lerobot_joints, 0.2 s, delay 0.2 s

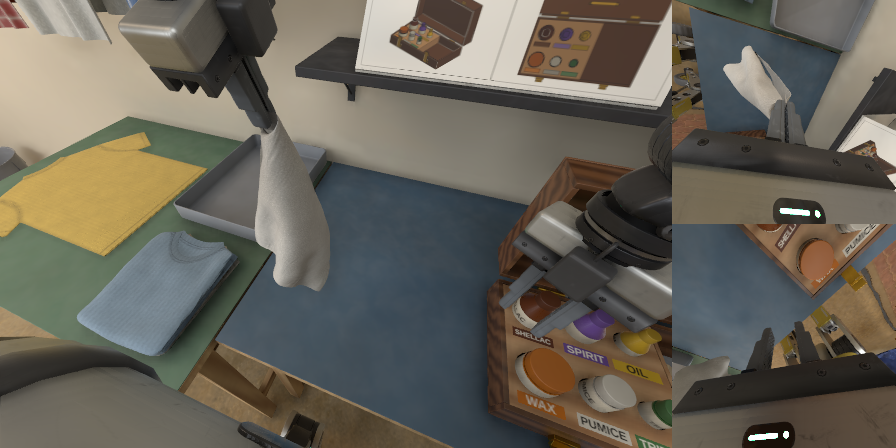R joints 79 48 -72 127 -81 98 116, 312 -140 200, -14 10 -99, -60 -80 0, 30. L joints 141 58 -103 129 110 -90 -20, 348 199 367, 37 -1 -93, 93 0 37, 2. Torso joints 424. Base. Head 20 48. Camera 114 27 495, 63 23 -74, 34 -94 0
{"right_j1.pos": 78.9, "right_j2.pos": 48.2, "right_j3.pos": -71.6, "right_j4.pos": 126.9, "right_j5.pos": -80.9, "right_j6.pos": 98.2, "right_j7.pos": 116.1, "right_grip.pos": 27, "left_j1.pos": 141.1, "left_j2.pos": 57.7, "left_j3.pos": -102.7, "left_j4.pos": 129.1, "left_j5.pos": 109.7, "left_j6.pos": -89.6, "left_j7.pos": -20.4, "left_grip.pos": 2, "t1.pos": 424.0, "forward.pos": 0.0, "left.pos": 0.0, "turn_left.pos": 0.0, "pan.pos": 20.0, "tilt.pos": 47.9}

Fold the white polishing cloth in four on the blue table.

{"right_j1.pos": 79.0, "right_j2.pos": 48.2, "right_j3.pos": -71.6, "right_j4.pos": 126.9, "right_j5.pos": -80.8, "right_j6.pos": 98.3, "right_j7.pos": 116.2, "right_grip.pos": 27, "left_j1.pos": 142.9, "left_j2.pos": 56.3, "left_j3.pos": -105.3, "left_j4.pos": 128.5, "left_j5.pos": 109.2, "left_j6.pos": -88.5, "left_j7.pos": -10.5, "left_grip.pos": 0, "t1.pos": 423.5, "forward.pos": 0.0, "left.pos": 0.0, "turn_left.pos": 0.0, "pan.pos": 20.1, "tilt.pos": 47.9}
